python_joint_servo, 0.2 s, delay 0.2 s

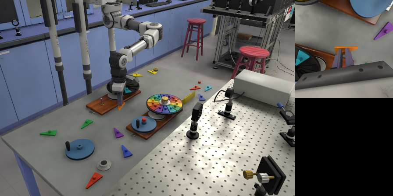R joints 11 89 97 86 -89 -83 -118, 578 -464 73, 1 0 -100, 35 -94 0, 10. Torso joints 630. Base. Camera 1122 -1282 693, -37 77 -52, 89 45 2
arm.servo_j([0.197, 1.550, 1.686, 1.497, -1.552, -1.455, -2.056])
arm.gripper.move(0.010)
torso.move(0.630)
base.move(0.000, 0.000, 0.000)

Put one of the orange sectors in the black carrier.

arm.servo_j([-0.077, 1.597, 1.639, 1.867, -1.576, -1.502, -1.563])
arm.gripper.move(0.007)
torso.move(0.635)
